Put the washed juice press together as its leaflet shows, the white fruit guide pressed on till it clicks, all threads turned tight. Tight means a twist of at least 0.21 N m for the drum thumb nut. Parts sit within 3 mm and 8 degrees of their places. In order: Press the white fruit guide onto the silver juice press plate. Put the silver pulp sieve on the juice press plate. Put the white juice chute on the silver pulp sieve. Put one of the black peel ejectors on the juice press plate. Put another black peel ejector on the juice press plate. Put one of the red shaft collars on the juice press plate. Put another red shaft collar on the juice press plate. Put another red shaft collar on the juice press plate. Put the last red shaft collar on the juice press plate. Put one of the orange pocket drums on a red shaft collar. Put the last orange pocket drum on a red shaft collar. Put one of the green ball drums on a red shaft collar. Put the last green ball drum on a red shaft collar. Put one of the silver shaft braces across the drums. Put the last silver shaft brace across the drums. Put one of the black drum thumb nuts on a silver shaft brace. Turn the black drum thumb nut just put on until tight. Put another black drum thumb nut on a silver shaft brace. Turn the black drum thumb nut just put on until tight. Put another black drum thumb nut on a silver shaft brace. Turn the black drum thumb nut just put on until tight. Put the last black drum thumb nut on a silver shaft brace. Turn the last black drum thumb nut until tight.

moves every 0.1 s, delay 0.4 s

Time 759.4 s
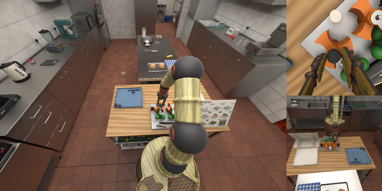C551 R547710385500600499584500445037e544558321

R500498498501500500463
hold
hold
hold
hold
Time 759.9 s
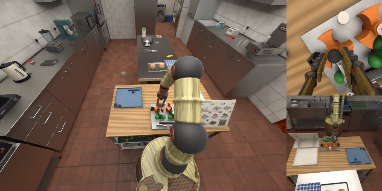C551 R547710385500600499590500457037e544558321

hold
hold
hold
R500498499500512500500
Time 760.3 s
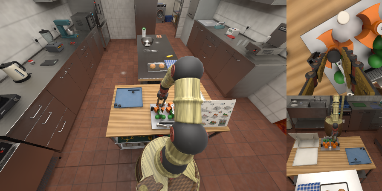C551 R547710385500600500590500457032e544558321

R500498499500534500500
R501498499499551500500
R501498499499557500500
R501498499499558499500
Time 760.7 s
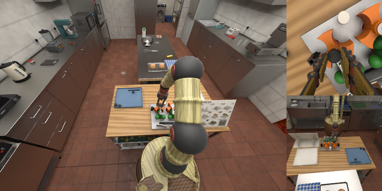C551 R547710385499600500590500457030e544558320

R501498499500558499500
R501498498500558499500
R501498498499558500500
R501498498499559500500
